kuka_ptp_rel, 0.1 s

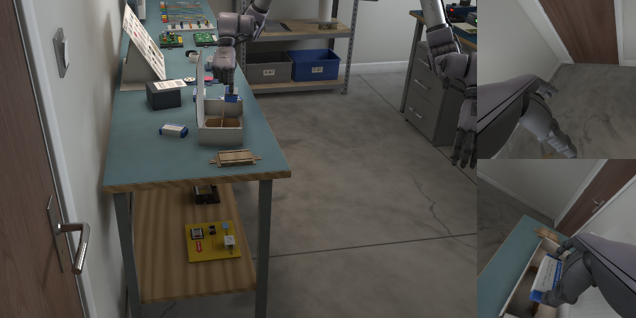R joints -16 27 132 26 -72 4, 389 -307 140, 2 3 -100, 97 26 3, 47, tips 14 4 125, 24 88 126, 5 45 63, -12 42 56, -28 39 51. L joints 23 23 87 24 -73 -1, 592 425 146, 0 0 -100, -100 0 0, 96, tips 15 12 123, 26 -105 124, 5 -106 125, -16 -106 122, -40 -102 103. Torso joints 523. Base. Camera 1836 276 771, -81 -31 -51, -36 93 0

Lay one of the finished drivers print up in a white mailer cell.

R: PTP_REL {A1 -0.62, A2 -1.05, A3 -1.64, A4 -0.50, A5 1.85, A6 -1.37}
R: GRIP(31.8)
